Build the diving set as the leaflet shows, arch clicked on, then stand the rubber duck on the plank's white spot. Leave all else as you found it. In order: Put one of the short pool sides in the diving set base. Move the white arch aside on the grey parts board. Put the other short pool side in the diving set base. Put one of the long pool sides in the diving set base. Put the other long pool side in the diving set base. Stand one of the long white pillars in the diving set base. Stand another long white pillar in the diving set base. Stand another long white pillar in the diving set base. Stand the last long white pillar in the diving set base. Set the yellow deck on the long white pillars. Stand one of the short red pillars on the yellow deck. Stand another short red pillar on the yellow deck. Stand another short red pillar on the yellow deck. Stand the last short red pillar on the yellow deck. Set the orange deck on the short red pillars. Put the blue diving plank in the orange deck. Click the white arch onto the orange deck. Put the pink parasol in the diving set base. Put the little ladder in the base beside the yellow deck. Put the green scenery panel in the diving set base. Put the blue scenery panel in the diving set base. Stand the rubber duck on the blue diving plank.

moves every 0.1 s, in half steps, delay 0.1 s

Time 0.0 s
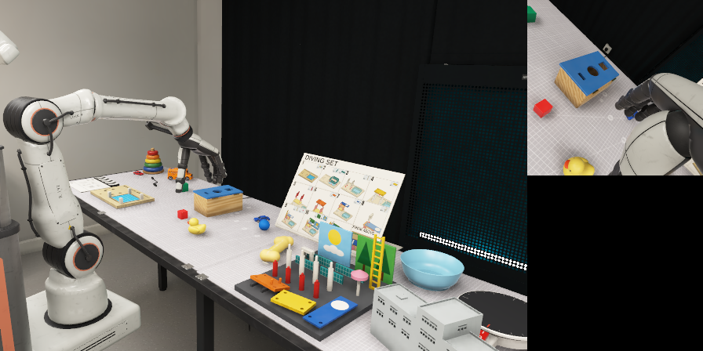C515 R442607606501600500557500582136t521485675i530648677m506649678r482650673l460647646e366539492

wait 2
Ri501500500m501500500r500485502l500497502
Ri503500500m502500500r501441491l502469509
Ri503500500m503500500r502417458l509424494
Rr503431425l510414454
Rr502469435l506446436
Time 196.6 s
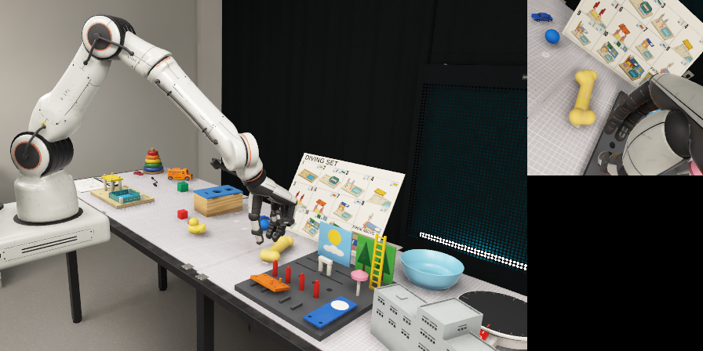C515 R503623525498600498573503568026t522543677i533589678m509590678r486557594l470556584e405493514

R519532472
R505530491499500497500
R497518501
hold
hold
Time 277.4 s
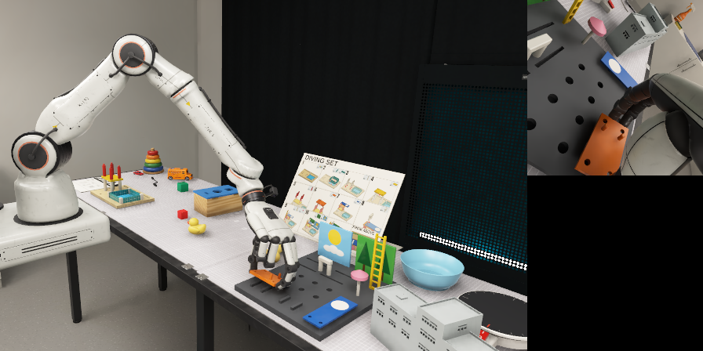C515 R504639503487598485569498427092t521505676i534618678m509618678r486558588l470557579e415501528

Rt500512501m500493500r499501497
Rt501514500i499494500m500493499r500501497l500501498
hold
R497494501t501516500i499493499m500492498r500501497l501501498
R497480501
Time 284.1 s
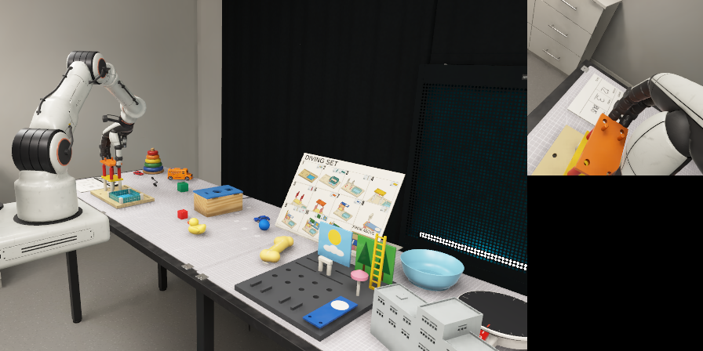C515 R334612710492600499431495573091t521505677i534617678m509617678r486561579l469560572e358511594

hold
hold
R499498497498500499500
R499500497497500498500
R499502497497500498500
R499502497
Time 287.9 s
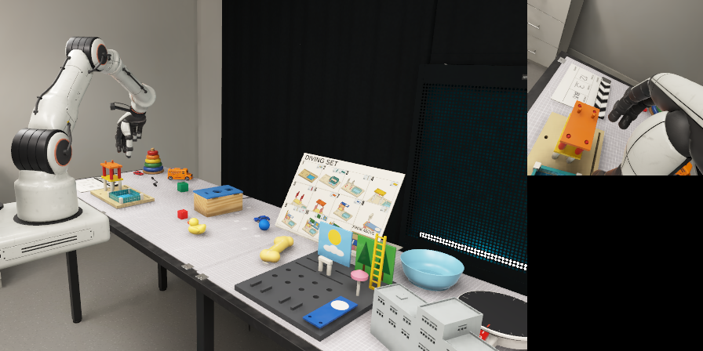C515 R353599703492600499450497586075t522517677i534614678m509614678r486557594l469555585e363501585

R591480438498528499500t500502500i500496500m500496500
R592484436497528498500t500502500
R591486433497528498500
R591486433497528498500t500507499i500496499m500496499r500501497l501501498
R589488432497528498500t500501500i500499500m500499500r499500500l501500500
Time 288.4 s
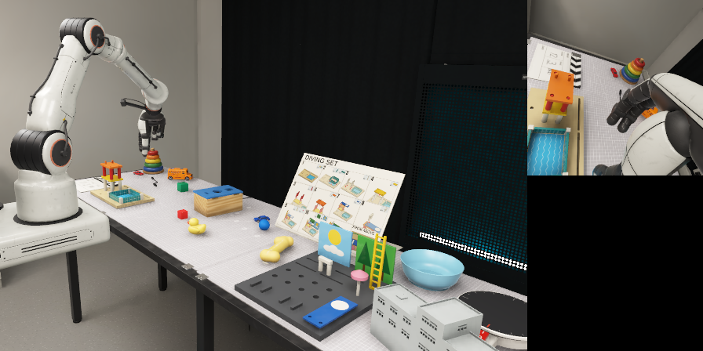C515 R378595686491600501476497597063t522524677i533608678m509608678r486557594l469555585e367489568

R589490432497528498500m500501500r500500501
R589490432497528498500t500498500i500502500
R590490431497530498500m500501500
R588492431497528501500
R589492430497528498500
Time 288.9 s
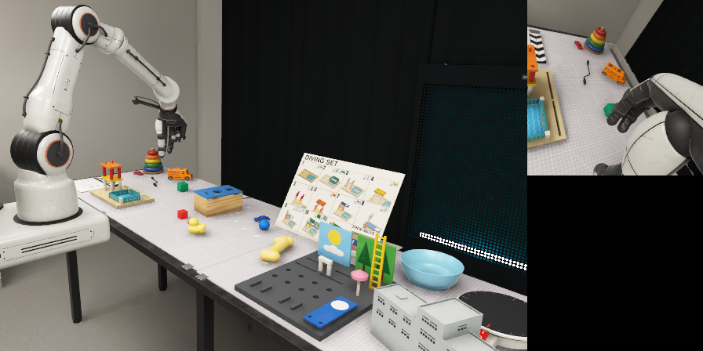C515 R403592668491600502504498600062t522525676i533608678m509608678r486557594l470555585e369482554

R590492428497528498500
R584494429497528498500
R585496428497528498500
R586494426497528498500
R584494426496528500500
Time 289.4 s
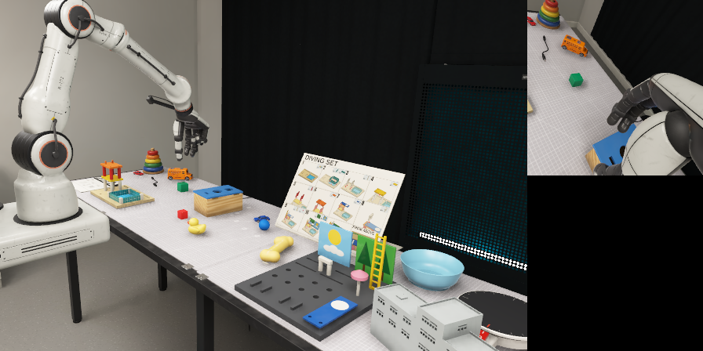C515 R427590649492600504531499595062t522525676i533608678m509608678r486557594l470555585e369479544

R585496425496528500500
R583498424497528498500
R581498423497528498500
R581498420497528498500
R581500420497528498500
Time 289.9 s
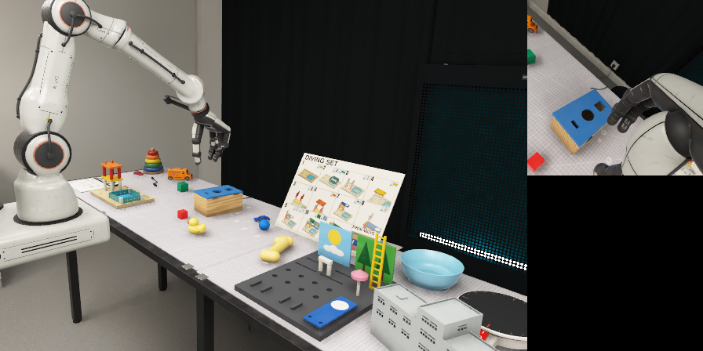C515 R449589628492600505555500583062t522525676i533608678m509608678r486557594l470555585e370478537

R578502421497528498500
R577502418497528498500
R576502415495528497500
R575502414495528497500
R575504414496528500500
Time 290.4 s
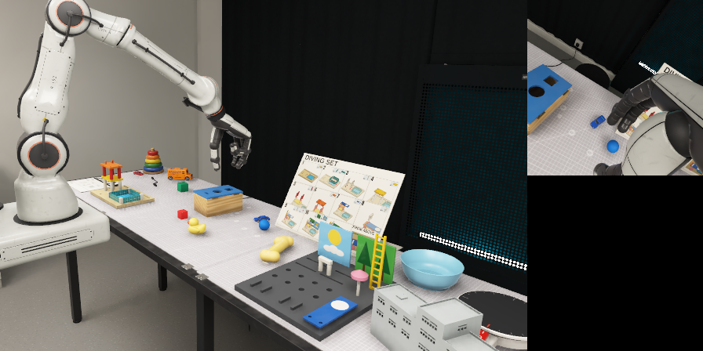C515 R470590606494600505576501565062t522525676i533608678m509608678r486557594l470555585e372478534

R572504415496528500500
R571506412497528498500
R570506411497528498500
R571506409495530497500
R568506410495530497500
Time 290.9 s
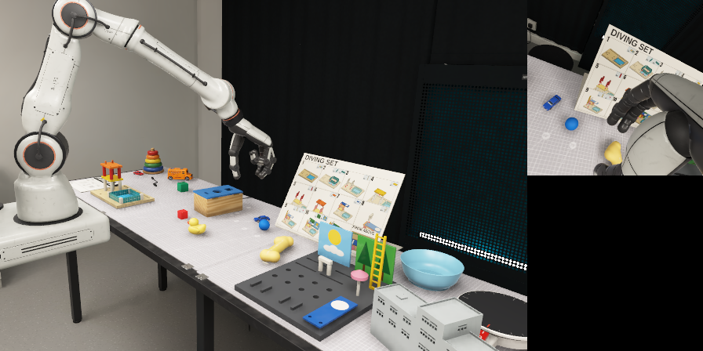C515 R490591583494600506590503543062t522525676i533608678m509608678r486557594l470555585e378479532

R565508411497530498500
R565510406496530500500
R564510408494528499500
R563510407495528497500
R560510408495530497500
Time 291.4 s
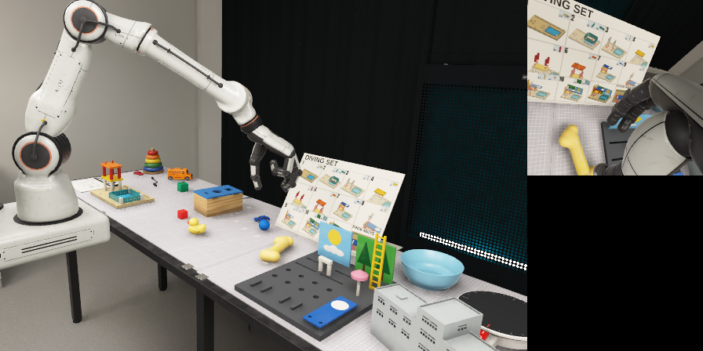C515 R508594558496600505599503516062t522525676i533608678m509608678r486557594l470555585e387482529

R559512405495530497500
R562514404495530497500
R560514408496530500500
R558516407496530500500
R558518404495530497500
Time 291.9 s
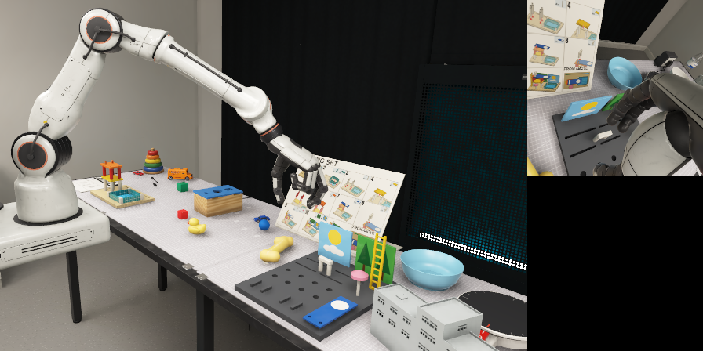C515 R524597533497600505599504488062t522525676i533608678m509608678r486557594l470555585e398487526

R557522404495528497500
R554524409495528497500
R554528406495528497500
R550532404495528497500
R545542406495528497500
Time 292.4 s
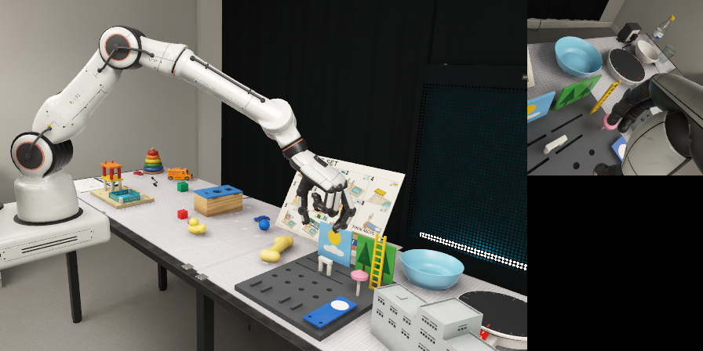C515 R539604507498600504593503462062t522525676i533608678m509608678r486557594l470555585e412497520

R537552410495526497500
R526564418495524497500
R514574422495522497500
R508578432495518497500
R505568445497516498500
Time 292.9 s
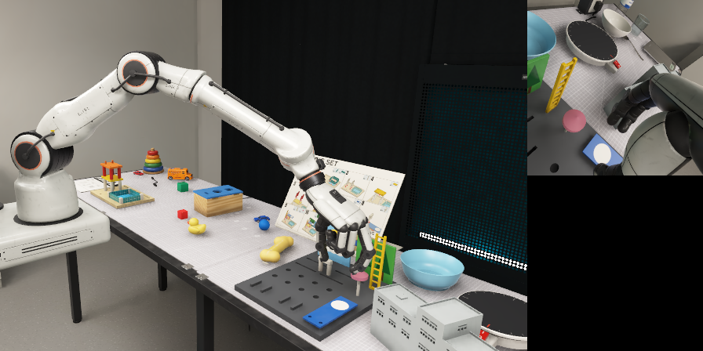C515 R547621484499600502582502443062t522525676i533608678m509608678r486557594l470555585e424512513

R503556464497510498500
R502540485497504498500
R501520498
R499506502
R497500501
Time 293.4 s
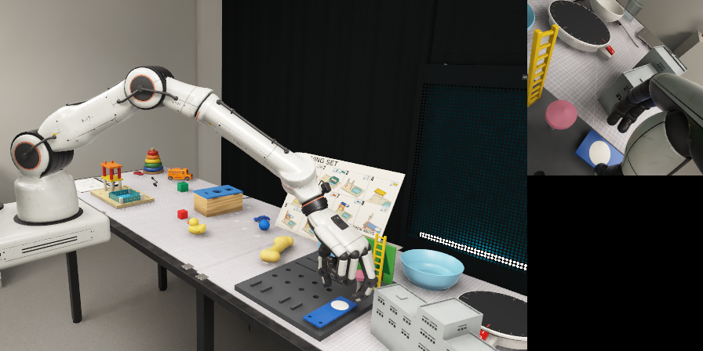C515 R548633477500600501578501438062t522525676i533608678m509608678r486557594l470555585e429520510

hold
hold
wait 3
R496496502
hold
hold
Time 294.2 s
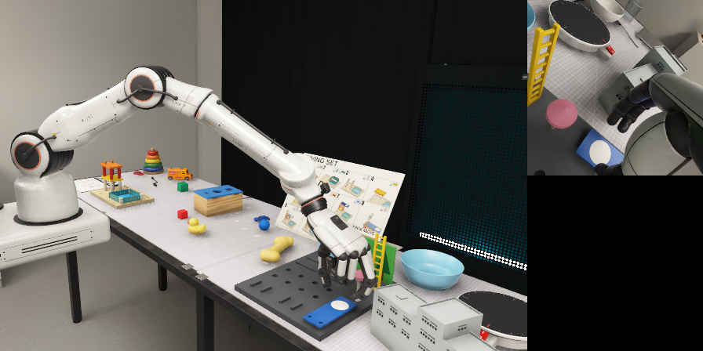C515 R548633478500600500578500438062t522525676i533608678m509608678r486557594l470555585e429520510

hold
R497508498
R497516498
R497520498
R499520497
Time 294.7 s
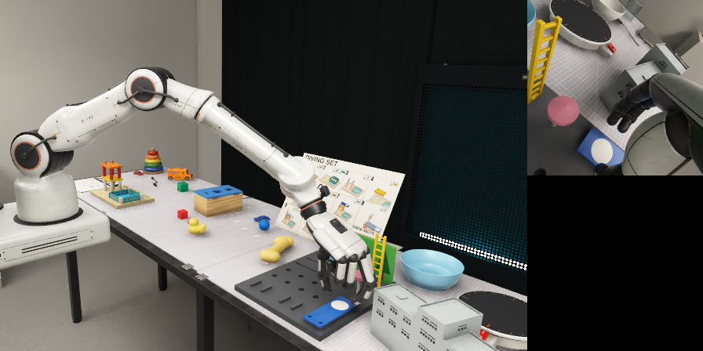C515 R548635477500600500578500438062t522525676i533608678m509608678r486557594l470555585e429521510

R497524498
R498526499
R498524499
R497520501
R496512500
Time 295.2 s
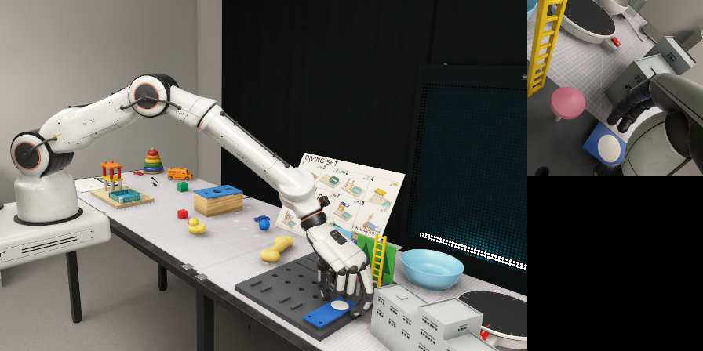C515 R548642477500600500578500438062t522525676i533608678m509608678r486557594l470555585e431524509

R497502501
hold
Rt500505500i500496500m500495500
hold
Ri500496500m500495500
Rt500504500i500496500m500495500
